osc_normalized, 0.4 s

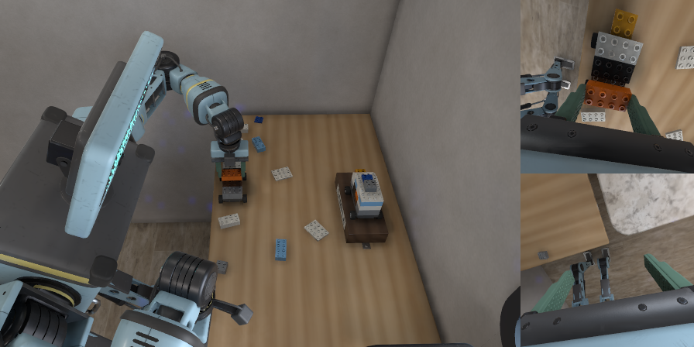R 377 -211 294, 0 0 -100, 0 -100 0, 110. L 359 365 107, 0 -1 -100, 99 10 0, 62. Base. Camera 502 -498 1066, -4 67 -74, 100 6 0

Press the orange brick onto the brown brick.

[0.000, 0.000, 0.000, 0.000, 0.000, 0.000, -1.00, 0.004, 0.006, -0.142, 0.000, -0.001, -0.018, 0.04, 0.000, 0.000, 0.000]
